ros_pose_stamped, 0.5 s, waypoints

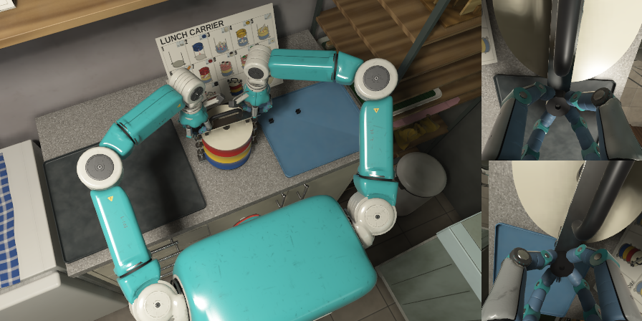R 480 -159 206, 0 0 -100, 88 -47 0, 20, tips 0 -16 122, 16 0 122, 0 17 122, -17 0 121. L 481 35 205, 0 0 -100, -65 -76 0, 19, tips 0 14 120, 20 0 122, 0 -19 122, -13 0 121. Base. Camera -93 126 1156, 40 -17 -90, -38 -93 0
right_pose: {position: {x: 0.4803, y: -0.1587, z: 0.2057}, orientation: {x: -0.858, y: -0.514, z: -0.002, w: 0.002}}
right_gripper: {position: 0.0202}
right_thumb: {thumb_x: 0.0000, thumb_y: -0.0162, thumb_z: 0.1215}
right_index: {index_x: 0.0165, index_y: 0.0000, index_z: 0.1216}
right_middle: {middle_x: 0.0000, middle_y: 0.0174, middle_z: 0.1219}
right_ring: {ring_x: -0.0166, ring_y: 0.0000, ring_z: 0.1215}
left_pose: {position: {x: 0.4814, y: 0.0352, z: 0.2049}, orientation: {x: -0.938, y: 0.346, z: -0.001, w: 0.002}}
left_gripper: {position: 0.0191}
left_thumb: {thumb_x: 0.0000, thumb_y: 0.0138, thumb_z: 0.1203}
left_index: {index_x: 0.0197, index_y: 0.0000, index_z: 0.1221}
left_middle: {middle_x: 0.0000, middle_y: -0.0187, middle_z: 0.1216}
left_ring: {ring_x: -0.0131, ring_y: 0.0000, ring_z: 0.1212}
base: {forward: 0.0000, left: 0.0000, turn_left: 0.000}

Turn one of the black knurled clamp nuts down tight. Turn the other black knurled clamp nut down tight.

right_pose: {position: {x: 0.4812, y: -0.1604, z: 0.2071}, orientation: {x: -0.886, y: -0.463, z: -0.001, w: -0.001}}
right_gripper: {position: 0.0053}
right_thumb: {thumb_x: 0.0000, thumb_y: 0.0144, thumb_z: 0.0970}
right_index: {index_x: -0.0244, index_y: 0.0000, index_z: 0.0817}
right_middle: {middle_x: 0.0000, middle_y: -0.0246, middle_z: 0.0810}
right_ring: {ring_x: 0.0236, ring_y: 0.0000, ring_z: 0.0829}
left_pose: {position: {x: 0.4803, y: 0.0342, z: 0.2055}, orientation: {x: -0.926, y: 0.378, z: 0.004, w: 0.003}}
left_gripper: {position: 0.0042}
left_thumb: {thumb_x: 0.0000, thumb_y: -0.0132, thumb_z: 0.0993}
left_index: {index_x: -0.0241, index_y: 0.0000, index_z: 0.0819}
left_middle: {middle_x: -0.0010, middle_y: 0.0233, middle_z: 0.0826}
left_ring: {ring_x: 0.0249, ring_y: 0.0000, ring_z: 0.0832}
